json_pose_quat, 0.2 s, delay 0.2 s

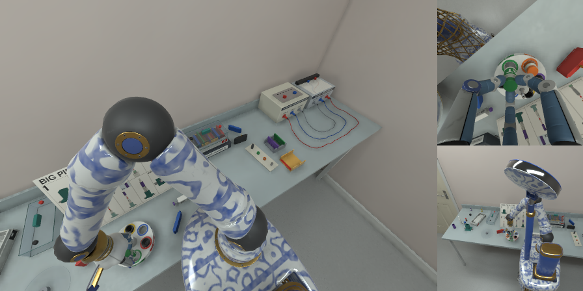R 221 345 928, 1 0 -100, 91 41 1, 20, tips 0 -17 146, 15 9 146, -16 10 146. Base. Camera 5 112 1597, 53 -32 -78, -52 -86 0
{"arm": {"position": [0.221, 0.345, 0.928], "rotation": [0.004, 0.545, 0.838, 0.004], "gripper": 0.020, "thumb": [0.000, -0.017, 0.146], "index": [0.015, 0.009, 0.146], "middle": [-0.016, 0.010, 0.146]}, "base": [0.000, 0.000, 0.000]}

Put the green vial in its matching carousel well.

{"arm": {"position": [0.220, 0.346, 0.917], "rotation": [0.004, 0.545, 0.839, 0.004], "gripper": 0.005, "thumb": [0.000, -0.006, 0.141], "index": [0.000, 0.000, 0.137], "middle": [-0.001, 0.001, 0.138]}}
